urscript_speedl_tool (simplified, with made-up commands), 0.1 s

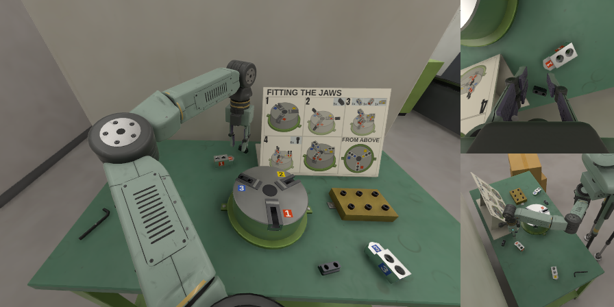R 32 382 538, 0 100 -1, -92 1 38, 36. Base. Camera 485, 0 63 78, 100 0 0

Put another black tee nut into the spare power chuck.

speedl(in_tool([-0.100, 0.003, 0.032, 0.02, -0.10, -1.41]), a=5)
rq_move(178)
set_base([0.000, 0.000, 0.00])
